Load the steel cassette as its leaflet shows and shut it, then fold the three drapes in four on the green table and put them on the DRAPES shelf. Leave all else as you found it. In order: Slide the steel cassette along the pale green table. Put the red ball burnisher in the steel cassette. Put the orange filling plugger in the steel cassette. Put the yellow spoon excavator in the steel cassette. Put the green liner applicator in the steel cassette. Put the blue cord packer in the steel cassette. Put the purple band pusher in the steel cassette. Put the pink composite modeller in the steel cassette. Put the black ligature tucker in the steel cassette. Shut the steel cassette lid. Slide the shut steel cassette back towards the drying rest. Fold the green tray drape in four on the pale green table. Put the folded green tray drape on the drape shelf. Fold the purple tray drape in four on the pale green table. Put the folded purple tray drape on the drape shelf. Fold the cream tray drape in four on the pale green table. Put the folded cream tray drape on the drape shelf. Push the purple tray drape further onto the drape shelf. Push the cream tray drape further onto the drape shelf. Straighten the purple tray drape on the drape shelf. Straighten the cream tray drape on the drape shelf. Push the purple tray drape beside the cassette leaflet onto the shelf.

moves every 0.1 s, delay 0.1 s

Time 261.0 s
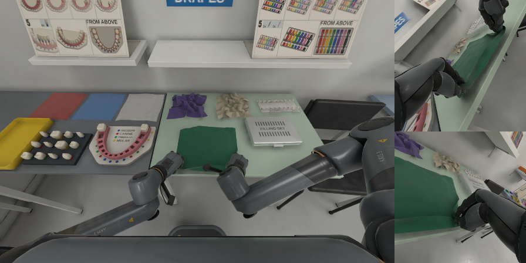C552 R535647318501599517559486580000t517542622i524555624m506554623r486543557e601564294 L477647318503595531447528420000t514461624i524448625m506447626r486457556e389599233 E500552

hold
hold
hold
hold
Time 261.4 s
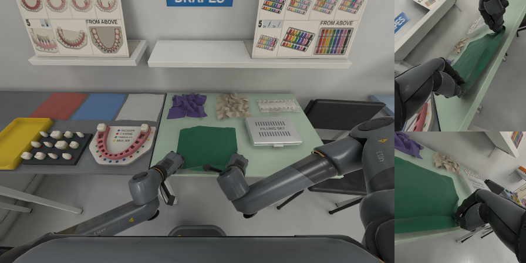C552 R535647318501599517559486580000t517542622i524555624m506554623r486543557e601564294 L477647318503595531447528420000t514461624i524448625m506447626r486457556e389599233 E500552

hold
hold
hold
hold
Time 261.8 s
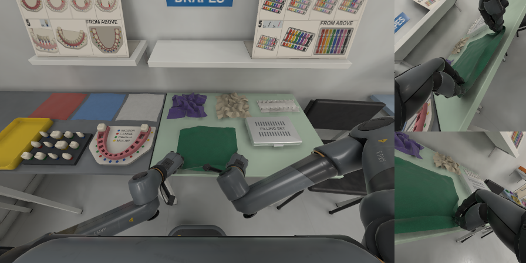C552 R535647318501599517559486580000t517542622i524555624m506554623r486543557e601564294 L477647318503595531447528420000t514461624i524448625m506447626r486457556e389599233 E500552

hold
hold
hold
hold
